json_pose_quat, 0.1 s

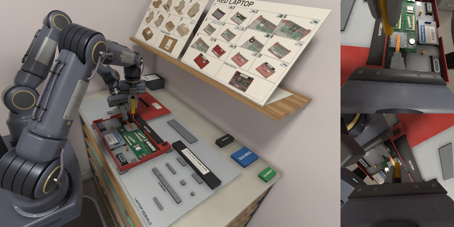R 473 73 138, 0 0 -100, 92 -39 0, 16. L 449 113 49, 0 -71 -70, -100 -1 0, 0. Base. Camera 134 -632 620, 53 64 -55, 81 -58 10
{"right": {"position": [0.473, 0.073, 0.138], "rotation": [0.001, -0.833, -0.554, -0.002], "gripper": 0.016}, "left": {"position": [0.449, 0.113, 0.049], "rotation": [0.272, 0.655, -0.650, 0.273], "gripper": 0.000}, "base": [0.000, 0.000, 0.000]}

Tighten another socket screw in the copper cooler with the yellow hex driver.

{"right": {"position": [0.474, 0.073, 0.136], "rotation": [0.000, -0.952, -0.307, -0.001], "gripper": 0.000}, "left": {"position": [0.449, 0.112, 0.047], "rotation": [0.271, 0.656, -0.650, 0.272]}}
